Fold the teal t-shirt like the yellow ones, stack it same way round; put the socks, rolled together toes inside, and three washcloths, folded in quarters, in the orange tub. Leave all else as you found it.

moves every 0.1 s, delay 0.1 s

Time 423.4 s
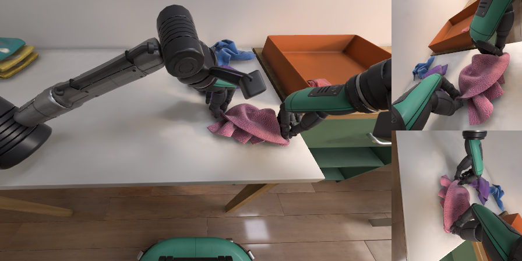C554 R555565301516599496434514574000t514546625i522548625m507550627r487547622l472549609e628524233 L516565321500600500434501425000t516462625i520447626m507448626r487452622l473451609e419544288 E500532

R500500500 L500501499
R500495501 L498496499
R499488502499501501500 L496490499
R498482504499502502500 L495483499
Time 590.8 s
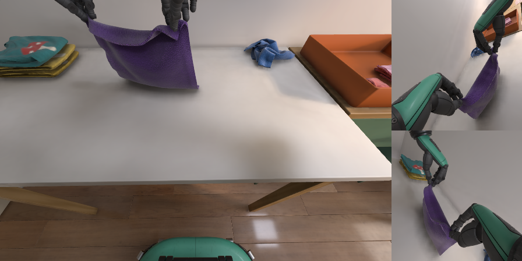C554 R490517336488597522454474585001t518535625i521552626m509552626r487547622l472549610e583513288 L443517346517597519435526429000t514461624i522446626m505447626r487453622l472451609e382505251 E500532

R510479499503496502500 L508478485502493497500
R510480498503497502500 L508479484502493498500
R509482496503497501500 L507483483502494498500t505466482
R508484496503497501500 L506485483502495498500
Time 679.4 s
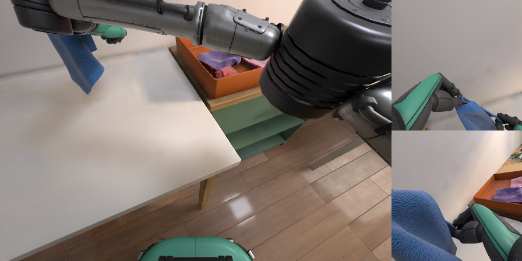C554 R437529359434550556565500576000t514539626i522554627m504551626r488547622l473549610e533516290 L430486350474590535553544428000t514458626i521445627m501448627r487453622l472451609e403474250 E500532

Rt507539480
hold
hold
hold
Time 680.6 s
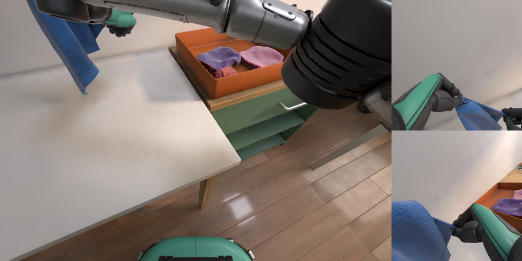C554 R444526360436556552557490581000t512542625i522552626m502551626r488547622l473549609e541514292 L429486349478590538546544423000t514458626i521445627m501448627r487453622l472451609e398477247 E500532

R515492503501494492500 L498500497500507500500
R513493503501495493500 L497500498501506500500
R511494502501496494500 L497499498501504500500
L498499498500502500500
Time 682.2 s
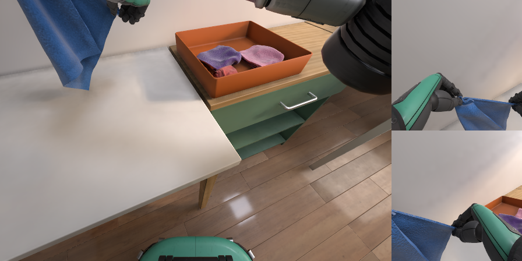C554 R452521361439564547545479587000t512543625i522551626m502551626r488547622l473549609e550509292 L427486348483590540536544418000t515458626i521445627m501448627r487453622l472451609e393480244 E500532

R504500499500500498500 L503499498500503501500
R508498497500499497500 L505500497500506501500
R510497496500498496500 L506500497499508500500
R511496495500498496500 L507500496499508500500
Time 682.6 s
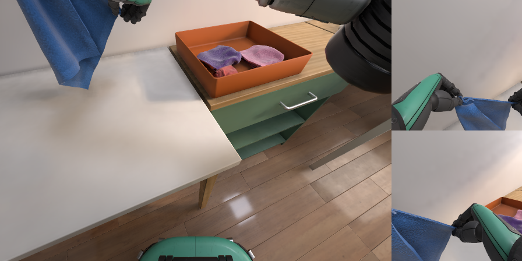C554 R453521361440565547544478587000t512543625i522551626m502551626r488547622l473549609e552509292 L429487347484590541533544416000t515458626i521445627m501448627r487453622l472451609e392481244 E500532

R512496495500498496500 L508501496499509501500
R513495495500498495500 L509501496499510501500
R514495494500498495500e514491497 L509502496500511500500
R515495493500498494500 L509502496500511500500e492510499
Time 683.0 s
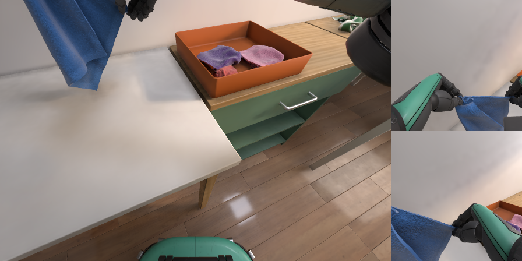C554 R458520359443568545540476588000t512543625i522552626m502551626r488547622l473549609e557507292 L432487346488590541523543413000t515458625i521445627m501448627r487453622l472451609e390483243 E500532

R515494493500497494500 L510502496499512500500
R515494493500497494500 L510503496499512500500
R516493493500497494500 L510502496499512500500
R517493492500497493500 L510502495499513500500
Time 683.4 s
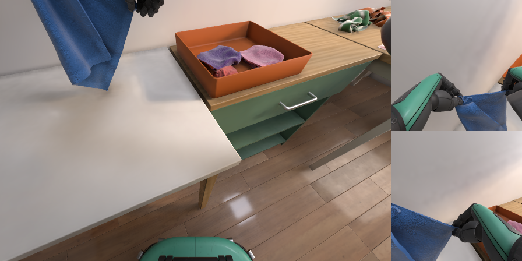C554 R464518356447573544535472589000t512543625i522552626m502551626r488547622l473549609e563504291 L436488345495591542507542410000t515458625i521445627m501448627r487453622l472451609e387487242 E500532

R518493492500497493500 L511502495499514500500
R518494492500497493500 L511502495499514501500
R519494492500497493500e516492494 L511502496499514501500
R519493492500497493500e516492494 L511502496499514500500
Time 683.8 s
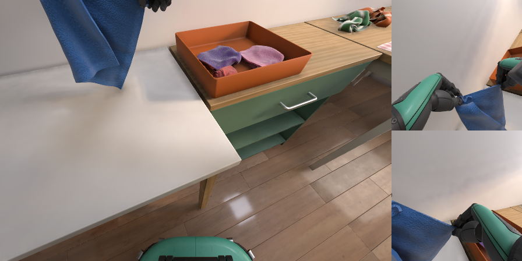C554 R472515353453578542528468591000t513543625i522552626m502551626r488547622l473549609e570503289 L441490343503591541489541409000t515458625i521445627m501448627r487453622l472451609e385490242 E500532

R519492492500497493500e515493492 L510502495499514500500
R519493491500497493500 L510503495499514500500
R519492491500497492500 L512503496499515500500
R519493492500497492500 L512503496499515500500
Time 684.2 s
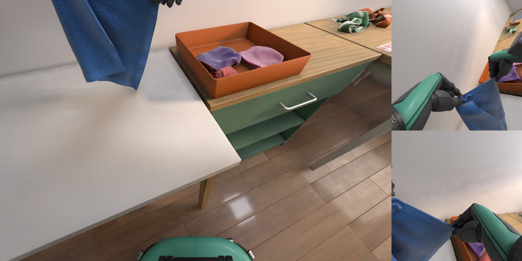C554 R482513349460582540520465592000t513543625i522552626m502551626r488547622l473549609e577500286 L446492341511592538468539414000t515458625i521444627m501448627r487453622l472451609e383493243 E500532

R519492491500497493500 L512503496499514500500
R519492491500497493500 L512503495500514500500
R518492491500496493500 L512504496499514500500
R518492491500496493500 L512504497499514500500
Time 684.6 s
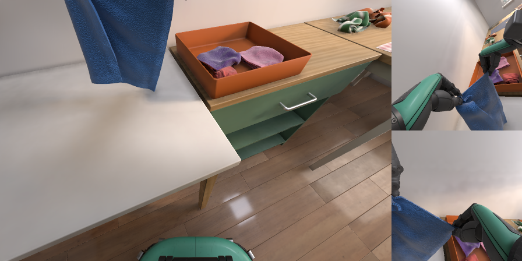C554 R490510345468586539512463592000t513543625i522552626m502551626r488547622l473549609e584498283 L452493339518592533450538423000t515458625i521444627m501448627r487453622l472451609e383495245 E500532

R517492492500497493500e513493490 L513504497499514500500
R517492492500497493500 L513504496499514500500
R516492491500497493500 L512503496499514501500
R516492491500497493500 L512504497499513501500
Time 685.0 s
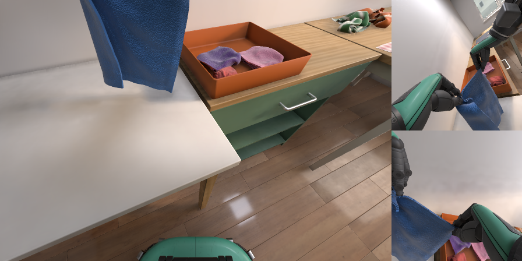C554 R497507342474589538504462592000t513543625i522552626m502551626r488547622l473549609e589496279 L457495338524593528436537433000t516458625i521444627m501448627r487453622l472451609e384496248 E500532

R515493492500497493500 L512504497499512500500
R514494493500497494500 L512503497499512500500
R513493493500498494500 L512503497499512500500
R513493493500498494500 L512503497499511500500
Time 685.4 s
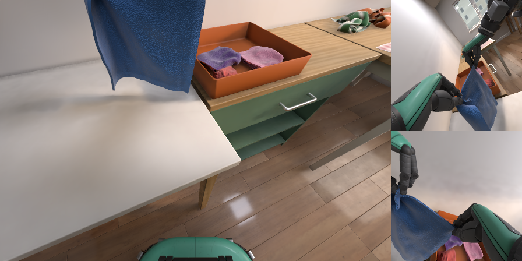C554 R505504338482591537495461592000t513543625i522552626m502551626r488547622l473549609e594496276 L463497336528594521423535448000t516457625i521444627m501448627r487453622l472451609e386496253 E500532

R512494493500498495500 L511503497500511500500
R511495493500498495500 L510503497500510501500
R510495494500498495500 L509502498499509501500
R509495494500498495500 L509501498499508500500
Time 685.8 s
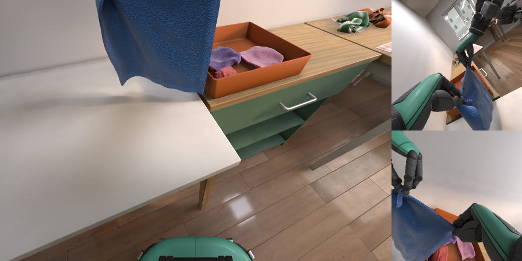C554 R510502336489592537489461592000t513544625i522552626m502551626r488547622l473549609e596495274 L468499335531594515415535461000t516457625i521444627m501448627r487453622l472451609e389496257 E500532

R508495495500498496500 L508502498499508500500
R507496496500498497500 L507502498500507500500
R505498497 L504501499500504500500
hold
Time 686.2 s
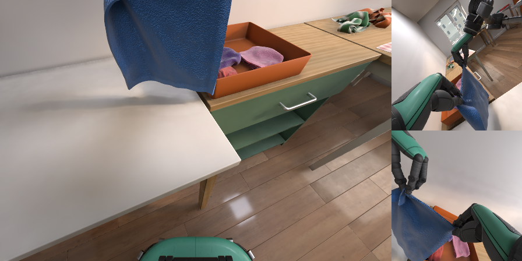C554 R513500334493592537485462591000t513544625i522552626m502551626r488547622l473549609e598495272 L472499334532594511411534469000t516457625i521444627m501448627r487453622l472451609e391496261 E500532

hold
hold
hold
R500499500 B500500506
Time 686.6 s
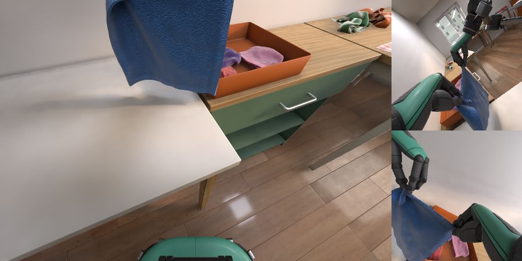C554 R514500333494593537484462591000t513544625i522552626m502551626r488547622l473549609e599495271 L472500334532594510410534471000t516457625i521444627m501448627r487453622l472451609e391496261 E500532

B500500520
B500500537
L498499499 B500500551
B500500561
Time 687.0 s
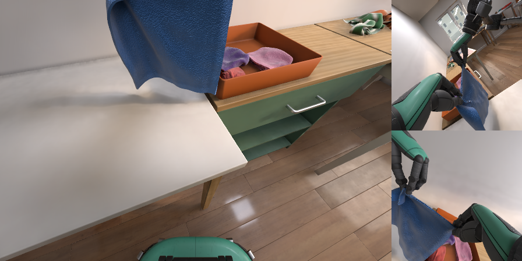C554 R514500333493593537484462591000t513544625i522552626m502551626r488547622l473549609e598495271 L472500334532594510410534471000t516457625i521444627m501448627r487453622l472451609e391496261 E500532

B500500565
B500500565
B500500559
B500500548
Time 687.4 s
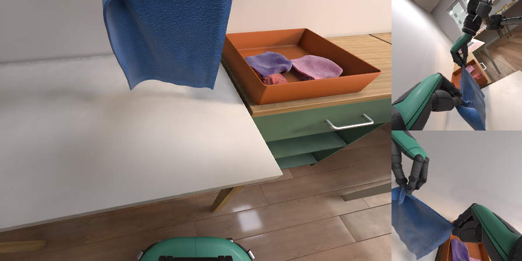C554 R514500333494593537484462591000t513544625i522552626m502551626r488547622l473549609e597495274 L472500334533594510410534471000t516457625i521444627m501448627r487453622l472451609e390496258 E500532

B500500533
B500500516
hold
hold
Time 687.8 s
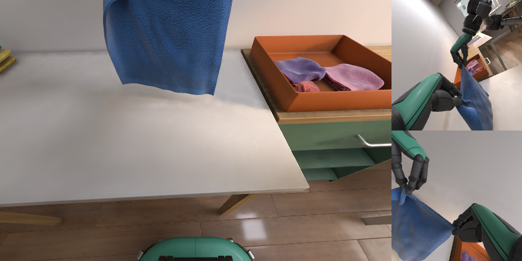C554 R514500333494593537484462591000t513544625i522552626m502551626r488547622l473549609e599495272 L472500334533594510411534471000t516457625i521444627m501448627r487453622l472451609e392496261 E500532

hold
hold
hold
hold
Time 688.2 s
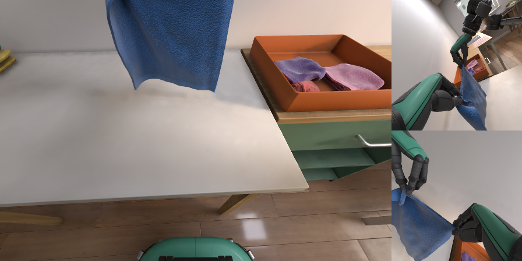C554 R514500333494593537484462591000t513544625i522552626m502551626r488547622l473549609e599495272 L472500334532594510410534471000t516457625i521444627m501448627r487453622l472451609e391496261 E500532

hold
hold
hold
hold
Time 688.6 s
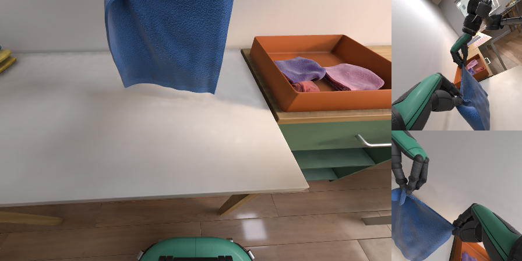C554 R514500333494593537484462591000t513544625i522552626m502551626r488547622l473549609e599495272 L472500334532594510410534471000t516457625i521444627m501448627r487453622l472451609e391496261 E500532

hold
hold
hold
hold
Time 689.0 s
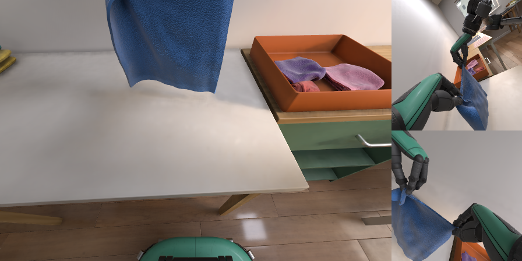C554 R514500333494593537484462591000t513544625i522552626m502551626r488547622l473549609e599495272 L472500334532594510410534471000t516457625i521444627m501448627r487453622l472451609e391496261 E500532

hold
hold
hold
hold
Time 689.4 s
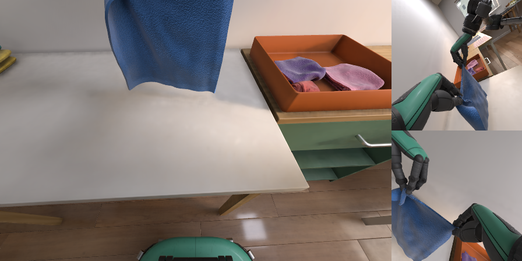C554 R514500333494593537484462591000t513544625i522552626m502551626r488547622l473549609e599495272 L472500334532594510410534471000t516457625i521444627m501448627r487453622l472451609e391496261 E500532

hold
hold
hold
hold
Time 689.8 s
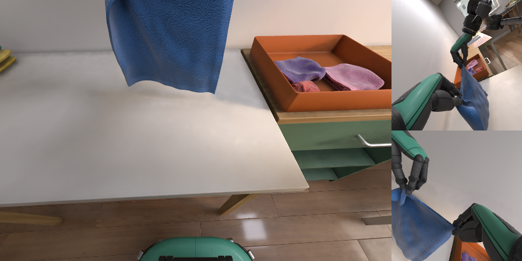C554 R514500333494593537484462591000t513544625i522552626m502551626r488547622l473549609e599495272 L472500334532594510410534471000t516457625i521444627m501448627r487453622l472451609e391496261 E500532

hold
hold
hold
hold
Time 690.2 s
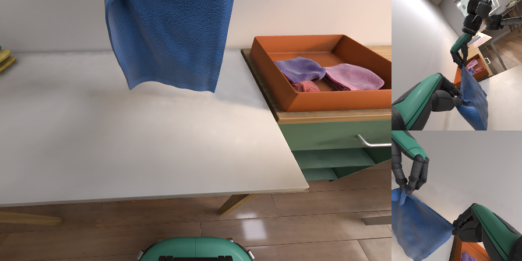C554 R514500333494593537484462591000t513544625i522552626m502551626r488547622l473549609e599495272 L472500334532594510410534471000t516457625i521444627m501448627r487453622l472451609e391496261 E500532

hold
hold
hold
hold
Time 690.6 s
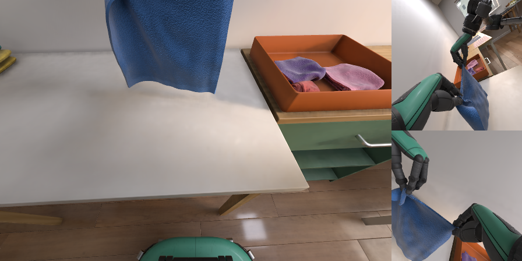C554 R514500333494593537484462591000t513544625i522552626m502551626r488547622l473549609e599495272 L472500334532594510410534471000t516457625i521444627m501448627r487453622l472451609e391496261 E500532

hold
hold
hold
hold
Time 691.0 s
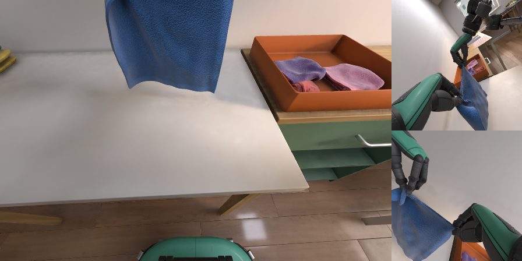C554 R514500333494593537484462591000t513544625i522552626m502551626r488547622l473549609e599495272 L472500334532594510410534471000t516457625i521444627m501448627r487453622l472451609e391496261 E500532

hold
R495499497499500500500 L495500496
R489499494498499500500 L490500493500499501500
R485499493498499499500 L486500491
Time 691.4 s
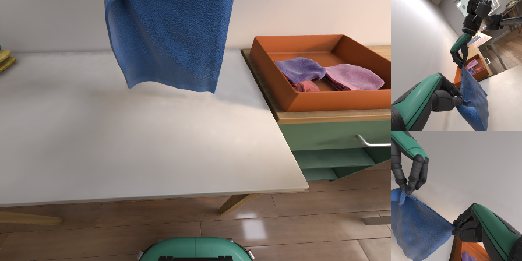C554 R513500333493593537484463591000t513544625i522552626m502551626r488547622l473549609e598494272 L472500333532594510410534471000t516457625i521444627m501448627r487453622l472451609e391496260 E500532

R485499492498499499500 L485501490499499501500
R484500491498499500500 L485501489499499502500
R483500490497498500500 L485501488500499502500
R482499489497498499500 L483501487500499501500
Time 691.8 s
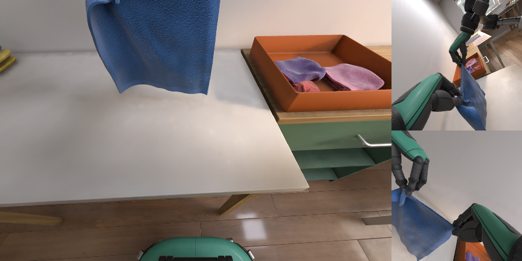C554 R508500330494594534483465592000t513544625i522552626m502551626r488547622l473549609e593492274 L466500330531595510410533470000t516457625i521444627m501448627r487453622l472451609e387498256 E500532

R480499487497499499500 L481502486499499501500
R478499484497499499500e482489503 L479502483499499502500
R476500482497499500500e481488502 L477502481
R476501481497500500500 L476502480500500502500
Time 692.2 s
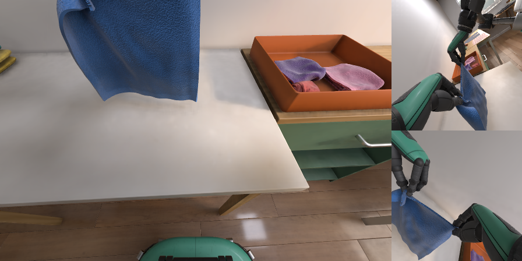C554 R498500324494596529480470593000t513544625i522552626m502551626r488547622l473549609e586489276 L457501323529595510410530468000t516457625i521444627m501448627r487453622l472451609e382501250 E500532

R477502481497500499500 L477503481
R483503486497500499500 L483505486499500502500
R489506494 L489507494
R496512508499500500500 L495513507
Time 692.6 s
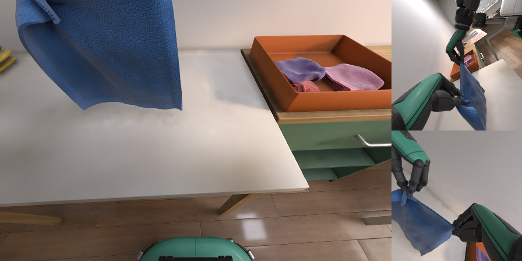C554 R489501317495597525480475595000t513544624i522552626m502551626r488547622l473549609e579485278 L448503316527596510410529468000t516457625i521444627m501448627r487453622l472451609e378506243 E500532

R499518519 L499519519
R500518526 L499519526
R500516528e500509506 L499515528
R500515526e500508505 L499514527500500501500
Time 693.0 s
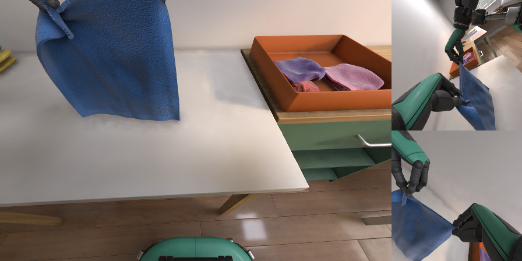C554 R487508323495597524480476595000t513544624i522552626m502551626r488547622l473549609e577489280 L446510322526596509410528468000t516457625i521444627m501448627r487453622l472451609e378507245 E500532

R500516525500500500500e498509506 L499516525500499501500
R500518524e498511507 L499519524500498502500
R499519524499500500500e497511507 L499520523500498502500
R500521522e499511506 L499520521500498502500
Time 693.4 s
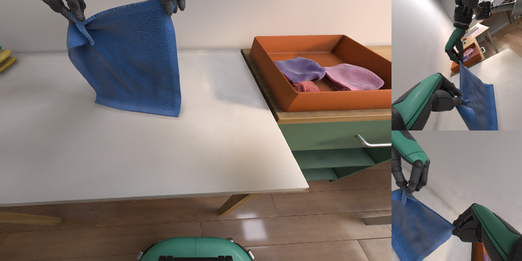C554 R487514333496597523480476595000t513544624i522552626m502551626r488547622l473549609e576493283 L446516332525596509410527467000t516457625i521444627m501448627r487453622l472451609e381505251 E500532

R500521521 L500521521
R500520521500500500500 L500520521500498501500
R500520521499500500500 L499521521499497502500
R500520522 L499520521499497502500
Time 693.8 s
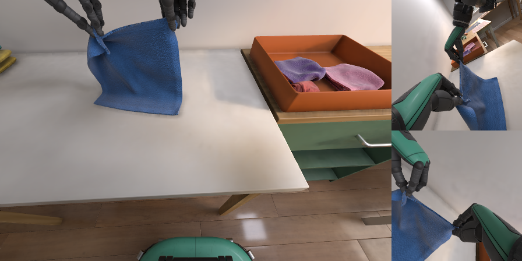C554 R487524344496598522480478595000t513544624i522552626m502551626r488547622l473549609e575497286 L446526343523597509410525464000t516457625i521444627m501448627r487453622l472451609e384506257 E500532

R500519521499500500500 L499519521500496502500
R500518520 L499519520500496502500
R499517519499500500500 L499519519500496501500
R500518519e494508504 L499518518500497501500
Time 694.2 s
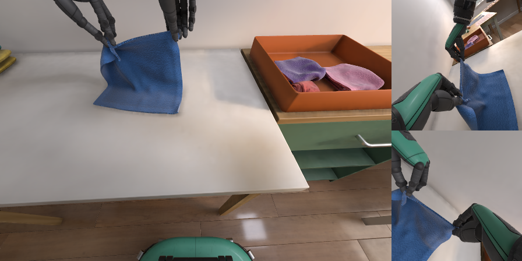C554 R486532352496598520480480596000t513544624i522552626m502551626r488547622l473549609e573502288 L446534351520598509411522460000t516457625i521444627m501448627r487453622l472451609e388506262 E500532

R500517519499500500500e495507503 L499517518500497502500
R500516517e495507503 L499516517500496502500
R500516516499500500500 L500516516499496502500
R500514516499500500500 L500515515499496502500
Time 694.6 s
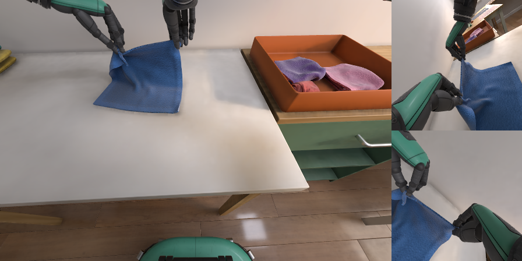C554 R486540361496598518480482596000t513544624i522552626m502551626r488547622l473549609e570506290 L445542360518598509413520455000t516457625i521444627m501448627r487453622l472451609e391507267 E500532

R500513514 L499514514500497502500
R501512513499500500500 L499513513500497502500
R501512512 L499512512500497502500
R500510511 L499511511499497502500
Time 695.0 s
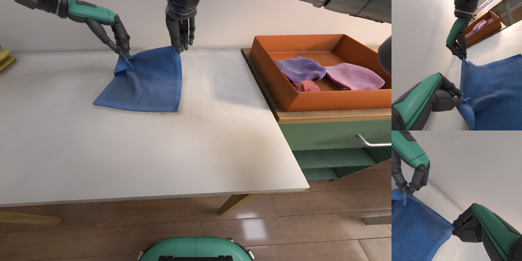C554 R486546366496599517480483596000t513544624i522552626m501551626r488547622l473549609e566509292 L445548365516598508414518451000t516457625i521444627m501448627r487453622l472451609e395509272 E500532

R501509509500500499500 L499510509
R501505506 L500505505500499501500
R500500502500500500500
hold
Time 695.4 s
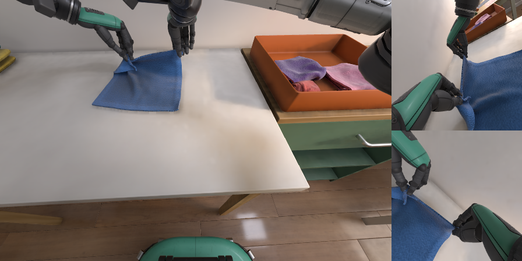C554 R486551371497599515480484597000t513544624i522552626m501551626r488547622l473549609e564512292 L445553370513599508416516448000t515457625i521444627m501448627r487453622l472451609e398510275 E500532

R501498499
hold
R501499500 L500500500
R501500502 L499501502
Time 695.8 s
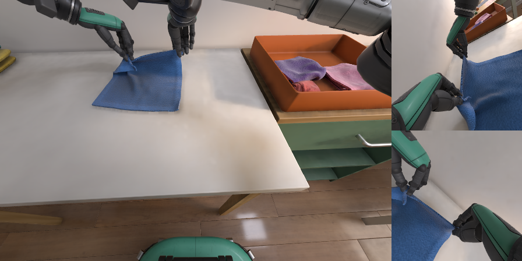C554 R486551371497599515480484597000t513544624i522552626m501551626r488547622l473549609e564512293 L445553370513599508416515448000t515457625i521444627m501448627r487453622l472451609e398510275 E500532

R500502505499500500500 L499502505
R500504508 L499504507
R500506509 L499506508499499501500
R500507509499500500500 L499506509
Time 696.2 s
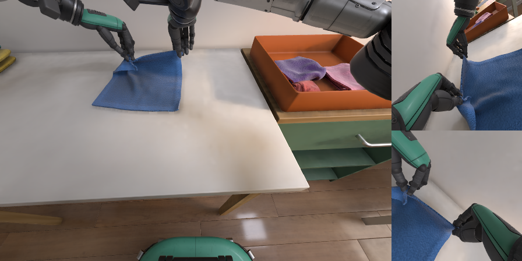C554 R486552373497599515480485597000t513544624i522552626m501551626r488547622l473549609e562513293 L445554372513599508416515448000t515457625i521444627m501448627r487453622l472451609e399511277 E500532

R501507509 L499506509499500502500
R501506509499500500500 L499506509499500502500
R500506509498500500500 L499506509499500502500
R500505508498500500500 L499506508499500502500
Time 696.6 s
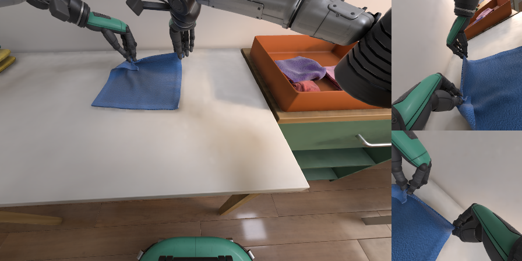C554 R485556377497599513480487597000t513544624i522552626m501551626r488547622l473549609e559515294 L445557376511599506416513448000t515457625i521444627m501448627r487453622l472451609e404512281 E500532

R501504506498500500500 L500504506
L500502502
L499500500500500501500
hold
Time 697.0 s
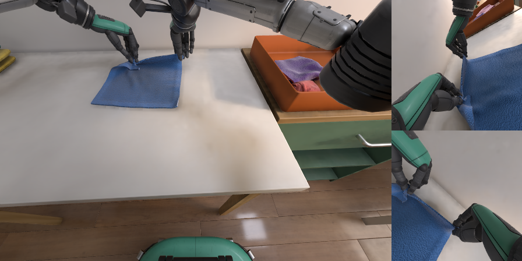C554 R485558380497599510480490597000t513544624i522552626m501551626r488547622l473549609e556517294 L445559378510599505415511448000t515457625i521444627m501448627r487453622l472451609e408513283 E500532

R500499500
hold
hold
Lt504463481i498524489m504513493
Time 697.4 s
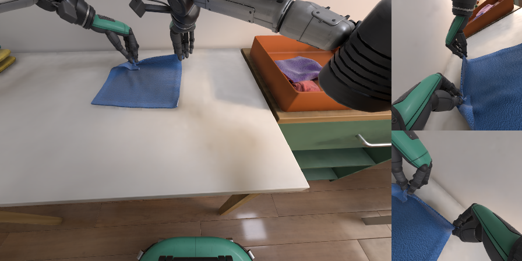C554 R485559380497599510480490597000t513544624i522552626m501551626r488547622l473549609e556517294 L445559378509599505415511448000t515457625i521444627m501448627r487453622l472451609e408513283 E500532

Lt502477489i499514494m503505496r499493501l498493501
Lt500503498i500496498m502491499r499484501l499484501
Lt500517499i499485499m502486499r499476500l500477500
Lt499524499i499484498m502484498r500481500
Lt500523500i499485499m502486499r501489499
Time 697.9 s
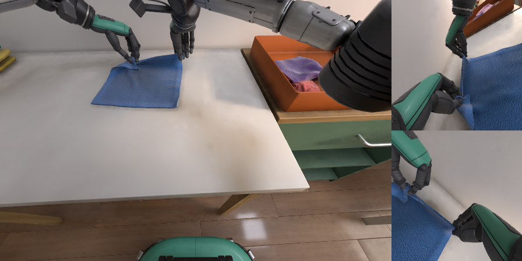C554 R485558380497599510480490597000t513544624i522552626m501551626r488547622l473549609e556517294 L445559379509599505415511448007t515461624i521439626m503439626r486439622l471437610e408513283 E500532

R500499499 Lt499510500i500495500m501493500l501495499
Lt500501500
Li500502500
hold
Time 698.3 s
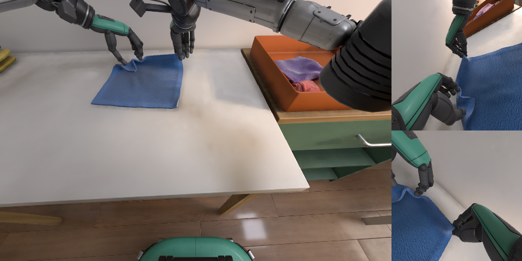C554 R486558380497599510480490597000t513544624i522552626m501551626r488547622l473549609e556517294 L444559378509599505415510448039t515480624i521426626m504427625r487428621l472426609e408513283 E500532

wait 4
L500494500
L500488500501499500500
L499483500
L497481499500498500500
